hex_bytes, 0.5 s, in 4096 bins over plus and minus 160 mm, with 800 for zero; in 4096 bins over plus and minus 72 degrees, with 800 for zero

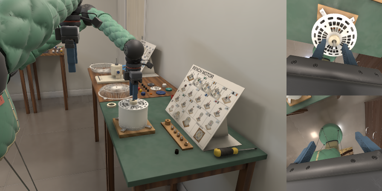R -224 171 733, 0 100 0, 22 0 -98, 110. L -35 370 988, 0 100 0, 30 0 -95, 44. Camera 540, 1 35 94, 100 -3 0

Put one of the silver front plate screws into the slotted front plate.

800806801800800800000B09982722800800800C96
